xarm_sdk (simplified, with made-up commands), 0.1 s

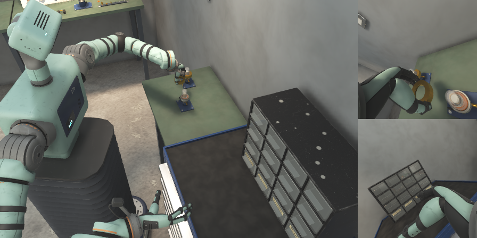R 476 -297 304, 36 91 -20, 93 -37 3, 81, tips 13 -10 103, 18 89 104, 3 90 105. L 409 465 134, 0 1 -100, -32 -95 0, 46, tips 13 -10 105, 20 -68 106, 5 -68 105. Base. Camera 564 -721 1069, -10 69 -71, 99 10 -4
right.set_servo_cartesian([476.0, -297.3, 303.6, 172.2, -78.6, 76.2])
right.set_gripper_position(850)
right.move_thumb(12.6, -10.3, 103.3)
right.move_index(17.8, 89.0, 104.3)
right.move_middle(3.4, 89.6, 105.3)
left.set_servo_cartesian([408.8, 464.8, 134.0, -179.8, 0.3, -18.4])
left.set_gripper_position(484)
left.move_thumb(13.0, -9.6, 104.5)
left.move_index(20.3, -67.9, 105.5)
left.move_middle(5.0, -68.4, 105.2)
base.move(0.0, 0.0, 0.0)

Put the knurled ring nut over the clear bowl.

right.set_servo_cartesian([475.9, -297.8, 303.4, 171.9, -78.6, 76.5])
left.set_servo_cartesian([428.6, 432.9, 141.0, -180.2, 0.1, -20.2])
left.set_gripper_position(329)
left.move_thumb(14.0, -30.0, 101.5)
left.move_index(19.1, -57.1, 104.4)
left.move_middle(5.0, -58.6, 103.3)
base.move(0.1, 0.0, 0.0)
